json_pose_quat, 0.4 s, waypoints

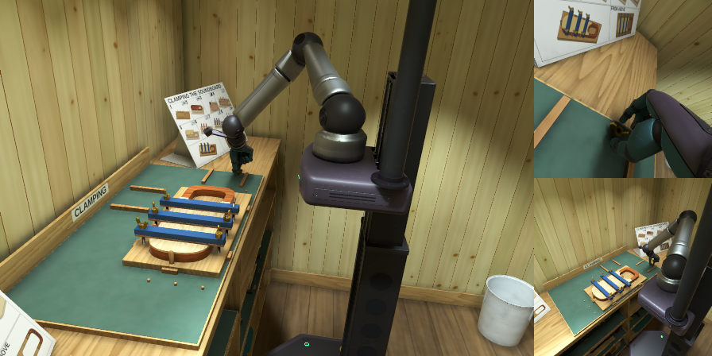R 409 -355 33, 0 0 -100, -8 -100 0, 16, tips 15 25 124, 15 69 126, 6 43 75, -10 40 66, -21 39 60. Base. Camera 125 1067 647, 11 -91 -41, -99 -14 5
{"arm": {"position": [0.409, -0.355, 0.033], "rotation": [0.001, 0.999, -0.041, 0.001], "gripper": 0.016, "thumb": [0.015, 0.025, 0.124], "index": [0.015, 0.069, 0.126], "middle": [0.006, 0.043, 0.075], "ring": [-0.010, 0.040, 0.066], "little": [-0.021, 0.039, 0.060]}, "base": [0.000, 0.000, 0.000]}

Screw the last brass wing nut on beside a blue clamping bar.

{"arm": {"position": [0.409, -0.355, 0.030], "gripper": 0.008, "thumb": [0.015, 0.030, 0.124], "index": [0.015, 0.064, 0.126]}}
